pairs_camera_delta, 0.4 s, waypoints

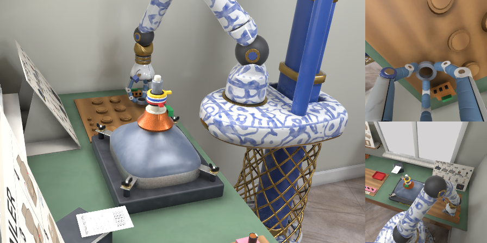R -159 -89 1633, -8 89 46, -75 -35 56, 38, tips 0 -27 147, 24 13 147, -24 13 147. Base. Camera 711, 8 -89 -46

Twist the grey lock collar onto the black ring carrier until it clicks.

position x=+10 y=-49 z=-62 rotation rx=+0.4 ry=-3.9 rz=-1.8 grip=-15 thumb thumb_x=+0 thumb_y=+11 thumb_z=-4 index index_x=-14 index_y=-8 index_z=-6 middle middle_x=+15 middle_y=-8 middle_z=-7
